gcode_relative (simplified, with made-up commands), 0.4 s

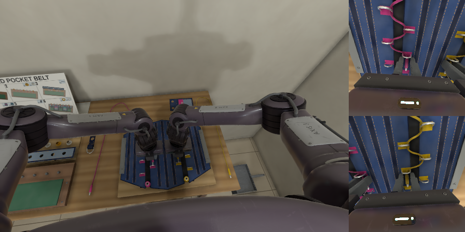R 402 -56 869, 0 0 -100, 1 -100 0, 18. L 401 65 870, -1 0 -100, 0 -100 0, 18. Base. Camera 130 -8 1591, 56 -7 -82, -12 -99 0

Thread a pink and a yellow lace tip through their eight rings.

T1 G91 G1 X-0.4 Y0.3 Z0.1
T2 G91 G1 X-0.5 Y-0.3 Z0.6
